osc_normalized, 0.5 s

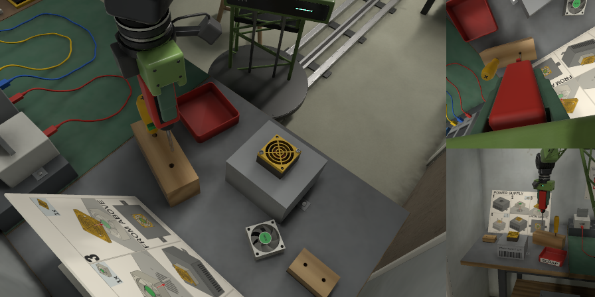R 870 -44 1060, 0 0 -100, 71 71 0, 42. Camera 1173 131 1472, -52 -13 -85, -26 96 1

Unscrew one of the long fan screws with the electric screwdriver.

[-0.158, 0.555, 0.205, -0.019, -0.003, -0.001, 0.38]
